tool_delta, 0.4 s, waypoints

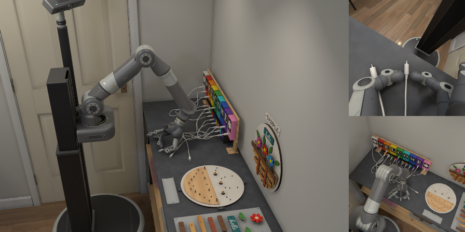R -75 1286 1821, -53 79 -30, -61 -10 79, 13, tips 0 -19 157, 30 125 157, 0 17 160, -30 125 157. Base. Camera 2144, 0 50 86, 100 1 0

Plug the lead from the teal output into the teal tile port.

R500500501500500500490t500504501i500500500m500493501r500501500 B500500500
